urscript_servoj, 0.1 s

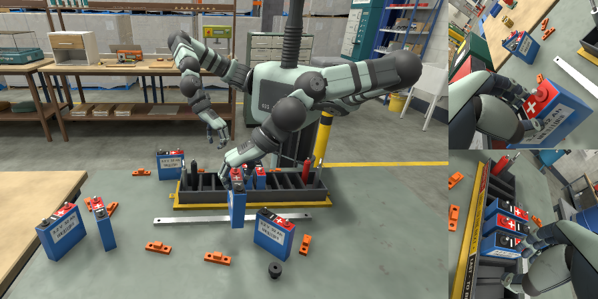R joints 128 34 59 113 30 -34 -94, 409 -42 182, 1 -1 -100, -16 99 -1, 33, tips 12 16 104, 17 62 106, 4 62 106, -11 62 102. L joints 131 40 50 91 37 -25 -68, 572 178 214, -3 -4 -100, -74 67 0, 24, tips 14 -21 105, 20 -57 105, 4 -58 105, -10 -59 102. Torso joints 786. Base. Camera 976 492 572, -66 -58 -47, -67 74 2
servoj([2.2312, 0.5988, 1.0299, 1.9672, 0.5237, -0.5969, -1.6419]) # right
rq_move(150) # right
set_thumb([0.012, 0.016, 0.104]) # right
set_index([0.017, 0.062, 0.106]) # right
set_middle([0.004, 0.062, 0.106]) # right
set_ring([-0.011, 0.062, 0.102]) # right
servoj([2.2880, 0.6996, 0.8685, 1.5909, 0.6372, -0.4294, -1.1898]) # left
rq_move(180) # left
set_thumb([0.014, -0.021, 0.105]) # left
set_index([0.020, -0.057, 0.105]) # left
set_middle([0.004, -0.058, 0.105]) # left
set_ring([-0.010, -0.059, 0.102]) # left
set_torso([0.786])
set_base([0.000, 0.000, 0.0000])

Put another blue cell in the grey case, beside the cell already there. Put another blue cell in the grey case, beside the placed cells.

servoj([2.2760, 0.7552, 0.9542, 2.0057, 0.5705, -0.4964, -1.5594]) # right
rq_move(149) # right
set_thumb([0.012, 0.017, 0.105]) # right
set_ring([-0.011, 0.063, 0.102]) # right
servoj([2.3650, 0.6760, 0.9372, 1.7213, 0.6740, -0.4122, -1.0425]) # left
rq_move(227) # left
set_thumb([0.018, -0.058, 0.087]) # left
set_index([0.017, -0.034, 0.096]) # left
set_middle([0.004, -0.047, 0.100]) # left
set_ring([-0.010, -0.053, 0.101]) # left
set_base([0.000, 0.000, 0.0005])
